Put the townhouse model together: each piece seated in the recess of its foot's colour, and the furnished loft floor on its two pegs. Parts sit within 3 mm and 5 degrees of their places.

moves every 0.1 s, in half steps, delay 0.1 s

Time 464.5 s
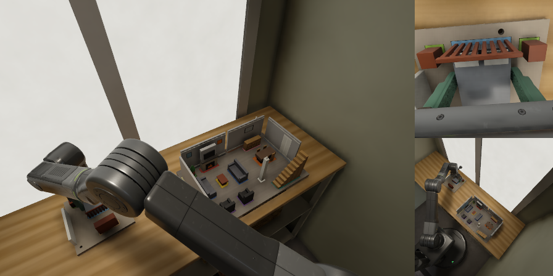C544 R398679353500600499582501558077e466578306

R501448498500500500460
R499426488500500500460
R497424471500500500460
R489446440
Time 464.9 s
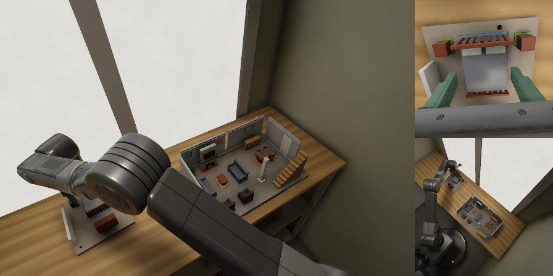C544 R398667351500600499582501558077e468573305

R484478415501502498500
R485500417501502498473
R490506438
R497506467
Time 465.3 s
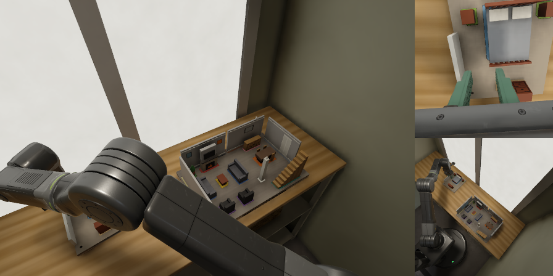C544 R395663336500600500582500557033e469567296

R499502488
hold
R502500501
R500498500
